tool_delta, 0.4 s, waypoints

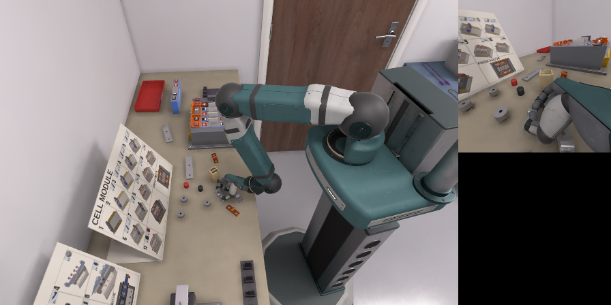R -52 942 628, -67 68 -29, -40 0 91, 1, tips 18 35 107, 19 56 108, 7 45 63. Base. Camera 936, -1 74 67, 100 1 0

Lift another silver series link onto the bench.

R497500502500500500504t500496501i500503500m500500500 B500500500
